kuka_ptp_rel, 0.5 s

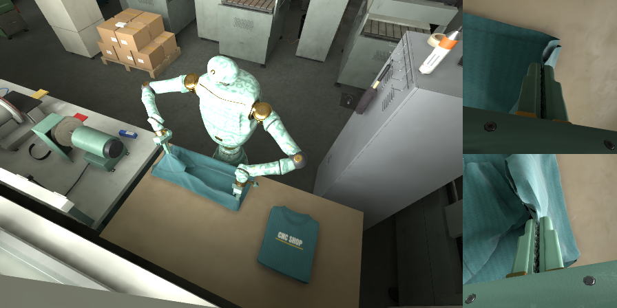R joints 64 66 -71 125 95 -68 -29, 421 -198 181, 25 45 -86, 92 16 35, 2. L joints 67 67 -90 123 70 -82 9, 413 314 86, 31 7 -95, 93 17 31, 2. Torso joints 366. Base. Camera 901 549 1283, -50 -30 -81, -53 84 2

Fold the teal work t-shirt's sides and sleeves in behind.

R: PTP_REL {A1 -6.82, A2 4.42, A3 -1.32, A4 6.96, A5 -14.90, A6 6.73, A7 3.35}
R: GRIP(1.4)
L: PTP_REL {A1 -4.72, A2 1.54, A3 -1.35, A4 4.29, A5 -13.61, A6 1.82, A7 6.78}
L: GRIP(0.5)
